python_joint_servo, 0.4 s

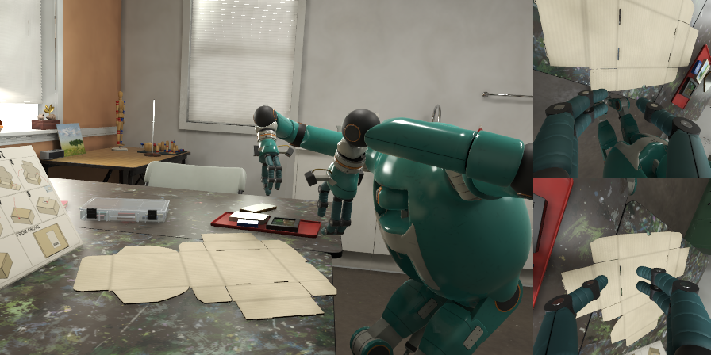R joints 79 91 -30 121 118 -79 -37, 432 -207 915, 1 46 -89, 0 89 46, 39, tips 0 -29 145, 12 28 146, -12 28 146. L joints 89 92 -43 122 -61 74 -37, 432 189 916, 0 -48 -88, -1 -88 48, 40, tips 0 29 145, 12 -28 146, -12 -28 146. Torso joints 341. Base. Camera 854 1056 1144, -30 -94 -15, -95 30 6
right.servo_j([1.374, 1.596, -0.526, 2.106, 2.052, -1.372, -0.645])
right.gripper.move(0.039)
right.move_thumb(0.000, -0.029, 0.145)
right.move_index(0.012, 0.028, 0.146)
right.move_middle(-0.012, 0.028, 0.146)
left.servo_j([1.560, 1.614, -0.745, 2.121, -1.060, 1.294, -0.648])
left.gripper.move(0.040)
left.move_thumb(0.000, 0.029, 0.145)
left.move_index(0.012, -0.028, 0.146)
left.move_middle(-0.012, -0.028, 0.146)
torso.move(0.341)
base.move(0.000, 0.000, 0.000)

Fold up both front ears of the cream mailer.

right.servo_j([1.166, 1.549, -0.603, 2.146, 1.873, -1.191, -0.709])
right.gripper.move(0.040)
left.servo_j([1.358, 1.569, -0.831, 2.149, -1.245, 1.108, -0.715])
